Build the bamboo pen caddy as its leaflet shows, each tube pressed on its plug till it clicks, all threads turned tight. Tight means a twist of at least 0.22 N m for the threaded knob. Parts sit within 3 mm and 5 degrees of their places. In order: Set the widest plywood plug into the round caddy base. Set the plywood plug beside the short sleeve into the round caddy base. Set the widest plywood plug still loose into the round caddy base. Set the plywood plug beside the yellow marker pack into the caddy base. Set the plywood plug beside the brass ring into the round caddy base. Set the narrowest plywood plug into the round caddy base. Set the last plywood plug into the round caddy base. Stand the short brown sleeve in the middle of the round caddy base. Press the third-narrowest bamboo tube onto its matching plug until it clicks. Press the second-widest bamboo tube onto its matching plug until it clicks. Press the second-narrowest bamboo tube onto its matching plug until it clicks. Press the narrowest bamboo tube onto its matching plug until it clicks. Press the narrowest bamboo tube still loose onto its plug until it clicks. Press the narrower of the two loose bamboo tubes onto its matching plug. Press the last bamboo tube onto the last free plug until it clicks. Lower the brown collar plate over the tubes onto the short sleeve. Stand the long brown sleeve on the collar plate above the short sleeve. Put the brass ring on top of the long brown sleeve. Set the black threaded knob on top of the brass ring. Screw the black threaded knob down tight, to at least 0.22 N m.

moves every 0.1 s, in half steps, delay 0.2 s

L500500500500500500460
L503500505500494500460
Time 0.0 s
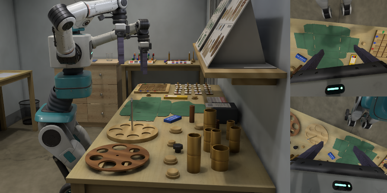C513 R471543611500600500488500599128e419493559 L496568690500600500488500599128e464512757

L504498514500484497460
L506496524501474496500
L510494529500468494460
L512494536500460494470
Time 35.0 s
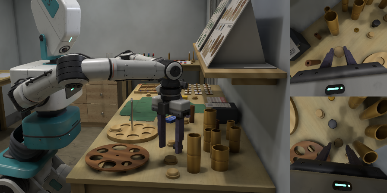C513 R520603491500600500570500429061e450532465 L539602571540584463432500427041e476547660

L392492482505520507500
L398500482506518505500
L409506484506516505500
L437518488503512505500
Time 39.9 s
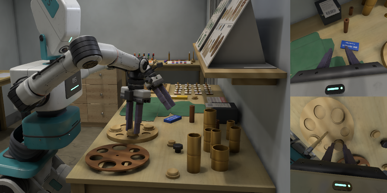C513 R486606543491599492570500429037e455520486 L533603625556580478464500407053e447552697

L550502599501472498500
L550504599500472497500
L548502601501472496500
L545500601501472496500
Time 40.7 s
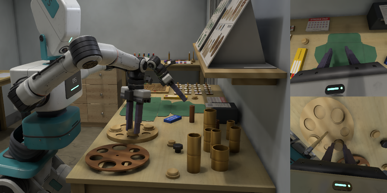C513 R486605543491599492570500429037e455520485 L554603670564577503505499400053e443554700

L541498603501474493500
L539500603501474493500
L538500600504476493500
L536498593504478493500
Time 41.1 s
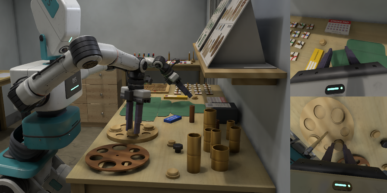C513 R486606543491599492570500429037e455520486 L563603693565574517526499403053e445554698

L527498573502482494500
L518500550503486497500e517496486
L511498527503492497500e509496492
Le501498498
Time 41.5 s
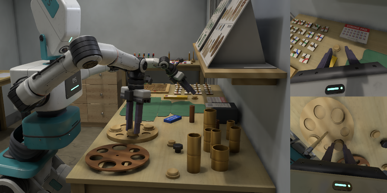C513 R486606543491599491570500429037e455520486 L569604711564572528540500408053e450556695

L502500501
hold
hold
hold
R501502498 L507508504
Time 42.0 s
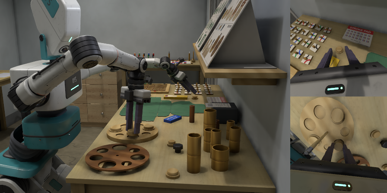C513 R486606543491599492570500429037e455520486 L570603714564571530542500409053e452555694

R503506500 L516518506
R503508500501500498500 L520524507
R502508501 L522526508
R502506501503500497500 L518520507
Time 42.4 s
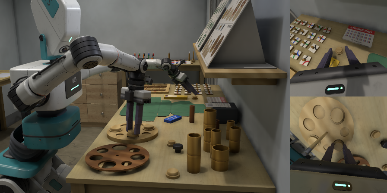C513 R486606543491599492570500429037e456521486 L573606714564571530542500409053e454556693

R500506503504500495500 L512512505500500500465
R500506500506500492500 L505504504
R500506500509500489500
R498508499509500492500
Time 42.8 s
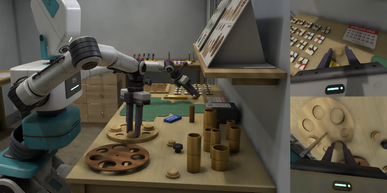C513 R487608543494600494570500429037e455521484 L576610716564571530542500409053e458558689

R500512500508500494500
R500516500
R500520500
R500522500
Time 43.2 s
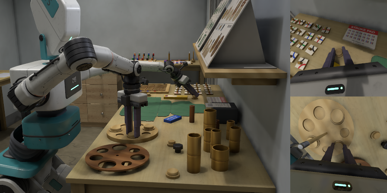C513 R487609543500600500570500429037e453521479 L576609716564571530542500409030e458558689

L503502500
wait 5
L504502498
hold
hold
hold
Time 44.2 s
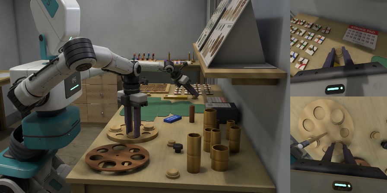C513 R487609543501600500570500429037e453521478 L576609716564571530542500409030e458558689

R500512500 L497488495
R500504500500500500510 L490474484
R500502500500500500509 L475472455499502502500
L457478427
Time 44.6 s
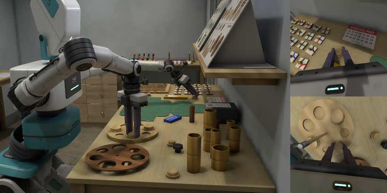C513 R487609543500600500570500429037e453521479 L576608715564571530542500409030e458557689

L446486412499504502500
L442492407499504504500
L442496407499504504500e473488516
R500500500 L442496407499504504500
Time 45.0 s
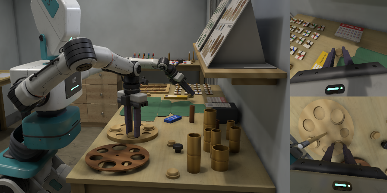C513 R487609543500600500570500429037e453521478 L566603699565571528540500408030e450555695

R500486500 L441496406497504503500
R504472498 L441494406497504503500
R521472491500508500500e495488503 L441494406499504504500
R540478484500516500500e499492507 L441496406499504504500
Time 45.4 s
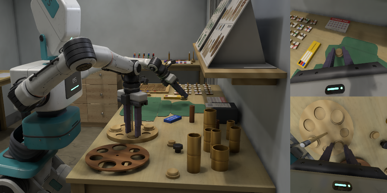C513 R487607543500600500570500429046e452521478 L553602678564572525537500407030e445553698

R563486475500524500500 L441498406499504504500
R580496468500532500503 L441496406499504504500
R587502466500534500500 L442496404497504503500e525480479
R587502466498534499500 L442498404497504503500e531482476
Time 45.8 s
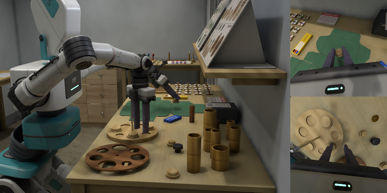C513 R497603538500600501559500419046e452520479 L540600657564574523534500406030e446552697

R585500467498534499500 L441498406499504504500e540480465
R578500469498530499500 L441498406499504504500
R563500475498524499500 L441498406499504504500
R543498484498516499500 L441498406499504504500
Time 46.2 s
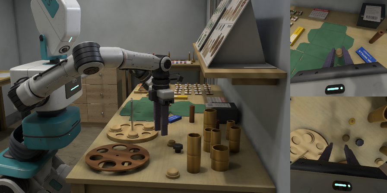C513 R516603531499600500536500407049e457525484 L527599636563575521531500405030e453548692

R523500491500508497500 L442498407499504504500
R510500495500504497500 L442498407499504504500e550474425
R503500500 L442500404e551474415
R502500501500500500500 L445500404499504504500e545474407
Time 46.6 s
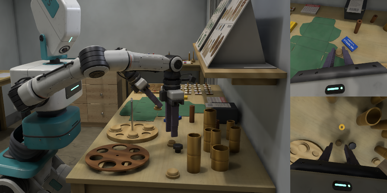C513 R524603528500600500526500403049e461528488 L514599615561577519529500404030e464544680

L445502404e534460401
L447502405497502503500e521446395
L451508412e511452397
L458514423497502503500e509480408
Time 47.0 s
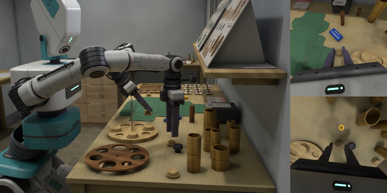C513 R525603528500600500526500403049e461528489 L502599594560578517527500404030e474536659

L471520444e509500437
L483524467
L493518486
L498508496
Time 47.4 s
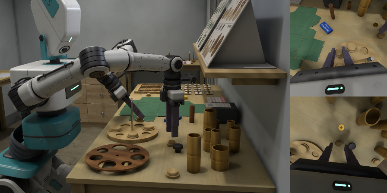C513 R525603528500600500526500403049e461528489 L494602579560579516526500403030e477530639

hold
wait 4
L499500502
hold
hold
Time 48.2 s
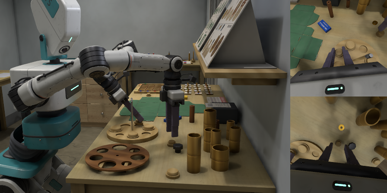C513 R525603528500600500526500403049e461528489 L494604578560579515526499403030e477532637

L500498500502500501500
hold
R500506500 L500502500
R499518502 L500506500501500498500
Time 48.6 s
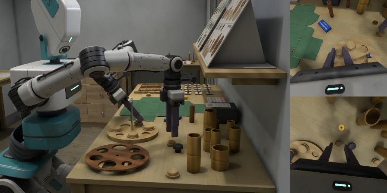C513 R525603528500600500526500403049e461528489 L493604578559579516526500403030e477532637

R499530502 L500510500
R500536500 L500510500
R500532500 L501508498
R500524500 L501506498501500496500
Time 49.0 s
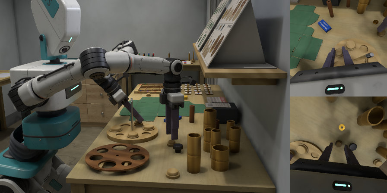C513 R524606528500600500526500403049e462530488 L494605578560579516526501403030e477532636

R500514500500500500465 L500506500502500491500
L499504502503500487500e497488479
L500506500503500487500e492480472
L498510499503500490500e492482469
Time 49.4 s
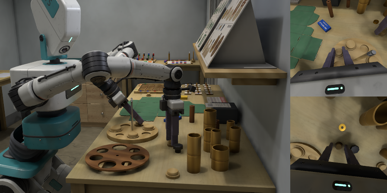C513 R524612528500600500526500403049e462532488 L494606578562576517526501403030e478533634

L498514499502500494500e495492478
L498520499e500502487
L500524500
hold
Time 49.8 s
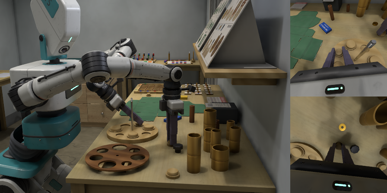C513 R524612528500600500526500403025e462532488 L494607578569570519526501403030e476529628

hold
hold
hold
R502486501 L500512500
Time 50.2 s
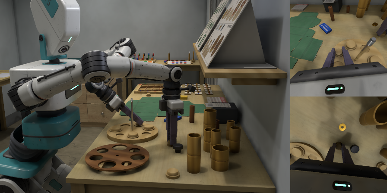C513 R524612528500600500526500403025e462532488 L494607578570569519526500403030e476529627

R495470506 L500504500498502506510
R474464525499500504500 L500502500499502504508
R451464545498500509500e490466521 L498500499
R434468560497500510500e489464525
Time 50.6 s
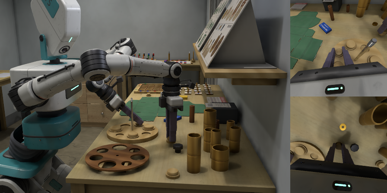C513 R523608529500600500526500403025e462531488 L494607578569570518525500403030e476529628

R426474566497500510500 L500500500
R426488566498500512500
R434502560499500510500 L499498502
R454518542499500507500 L492490501
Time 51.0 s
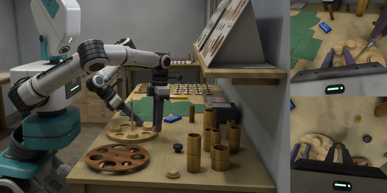C513 R508601543493600497526499403025e460524492 L493607578569571518525501403038e476529628

R476526522 L483480504500498500500
R491520508 L488478524499492504500e490478518
R499510502 L498482548498486506500e482462543
L508486577498480509500e482470571
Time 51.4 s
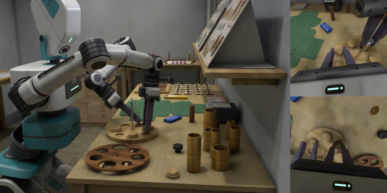C513 R500605550489599497526500403025e460523496 L491604579568571519526500404038e475527628

L515490597497476510500e486490598
R500500500 L519494605495474512500e484504609
L518498606497472510500e478510607
L518498606496472507500e470514600
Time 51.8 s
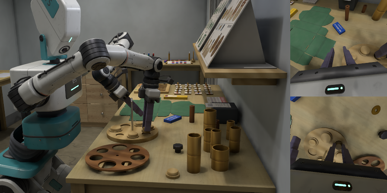C513 R500606550489599497526500403025e460523496 L493601597559576527541500409038e472522644

L516500605496472507500e466518597
L514500604496472507500e461522593
L514500604496472507500e455526588
L515502607495472506500e449530582
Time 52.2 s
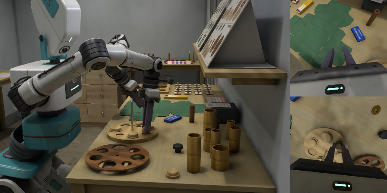C513 R500606550489599497526500403025e460523496 L497601621547581535560500420038e465525667

L513502605495472506508e447532575
L514502604495472506500e447534565
L514502604495472503500e447534557
L514502604495472503500
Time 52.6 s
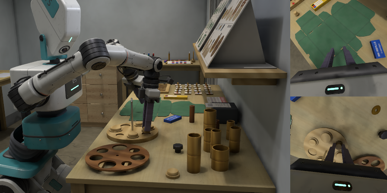C513 R500606550489599497526500403025e460523496 L500602644534585540575500434038e454532686

L513502603493472505500
L513500603493472505500
L514500601495472503500
L514500601495472503500
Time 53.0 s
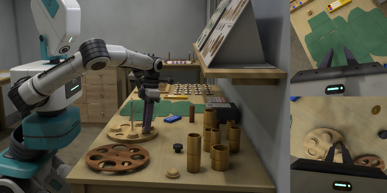C513 R500606550489599497526500403025e460523496 L503602667522589541588500452046e442540697

L513502603493472502500e474516515
L513502603494472500500e481510510
L514500601494472500500
L511500601493474502500
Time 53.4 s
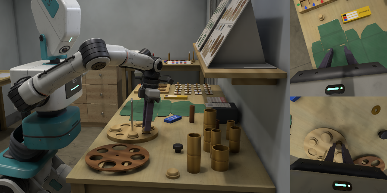C513 R500606550489599497526500403025e460523496 L505602690511592539596500472046e435546702

L506498602492476501500
L500498602493476499500
L496498601493478499500
L491496597493482499500
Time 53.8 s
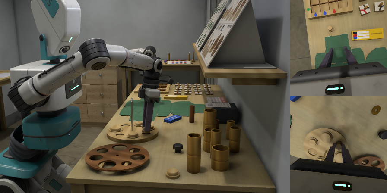C513 R500606550489599497526500403025e460523496 L507603713502594534600501492046e432548704

L488496592493484499500
L489496572494488498500e501492498
L493496549497492497500
L498496524
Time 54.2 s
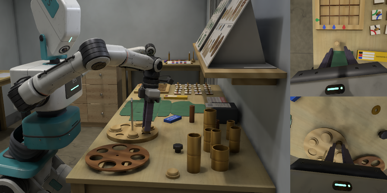C513 R500606550489599497526500403025e460523496 L504602734497596527600501506046e432549704

L501500508
hold
hold
hold
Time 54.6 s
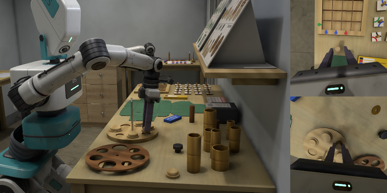C513 R500606550489599497526500403025e460523496 L503602739498597526600500508046e432548704

R500502500 L499512502
R500506500 L496524505
R500508500 L496532507
R500508500 L496534507
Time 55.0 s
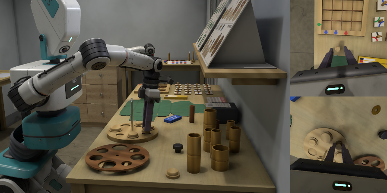C513 R500606550489599497526500403025e461523496 L503604739498596526600500508046e432548704

R502508501501500498500 L498530506
R502506501502500494500 L499520504500500500465
R503506500503502490500
R500506500503502487500
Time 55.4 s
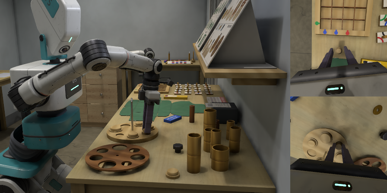C513 R500608551490599497526500403025e461524496 L502610740498596526600500508046e431551705

R500508500503500487500 L500500500
R500514500502500491500
R500518500501500496500
R500524500
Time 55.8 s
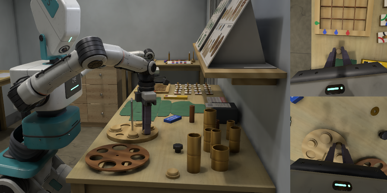C513 R500609550499600500525500403025e459521492 L502611740498596526600500508022e431551705

R500522500
R500522500
hold
hold
hold
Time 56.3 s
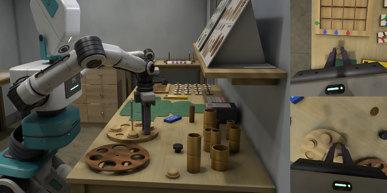C513 R500609550501600500525500403025e458521491 L502611740498596526600500508022e431551705

hold
L503502500
L506502500
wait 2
L500502500
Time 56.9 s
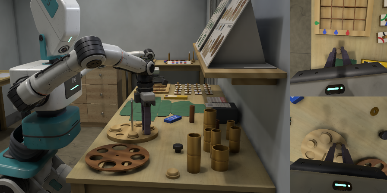C513 R500609550501600500525500403025e458521491 L502611740498596526600500508022e431551705

R498520499 L501500498
R498512499 L504488495
R500502500500500503510 L507476485499502502500
R500500500500500503508 L515474455497508500500
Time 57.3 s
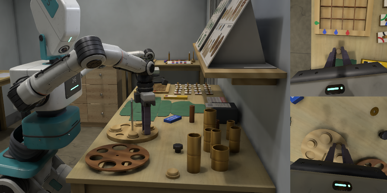C513 R500609550501600500525500403025e458521491 L502610740498596526600500508022e431551705

R500500500500498500500 L522478424497514500500
L523486407497516500500
R500500500500500500500 L523492399497518500500
L517496396494522500500e507488495
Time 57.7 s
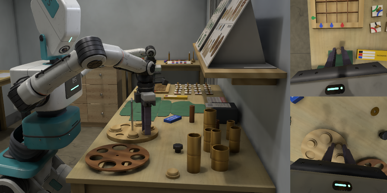C513 R500609550500600500526500403035e458521491 L506605728500597525600500501022e432550704

R500498500 L511496397494524500500
R500484497 L504496396496524502500
R502472491500502500500 L497496395496526502500
R509472468500506500500e484486481 L491496396497528500500
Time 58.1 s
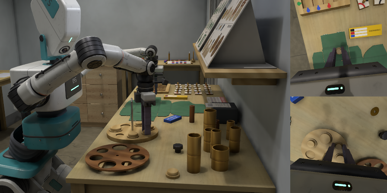C513 R500609550500600500526500403033e458521491 L510604705504597523599500484022e433548703

R513478441500510500500e480490465 L486496396496528502500
R520488415500516500500e479500448 L484496398496528502500
R524496400500518500500e477506441 L481496398496530502500
R525502393500518500500e475510442 L479496398497530500500
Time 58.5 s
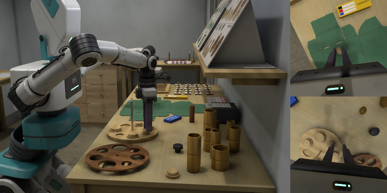C513 R502603541500600500520500402033e455519487 L507603682507598520593501463022e435546702

R525502393500520500524 L477496400497530500500
R525502393499520502500 L474494400496530502500
R525502393499518502500e483532452 L474496400497530503500e527472478
R525502393498518499500e485534453 L474496400497530503500e532468472
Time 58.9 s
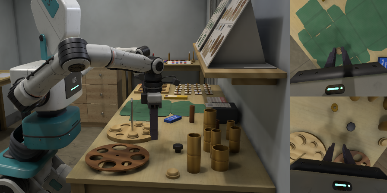C513 R508603517500600501505501400034e449521474 L503602660512598517582500443022e439543700

R525502393498520499500 L472494400499532502500e534472469
R527500394499520502500e490530468 L470496402497532500500e535476464
R527498394499518502500e495532475 L472498400496530502500e538472458
R525500396498518499500 L474496400497530503500
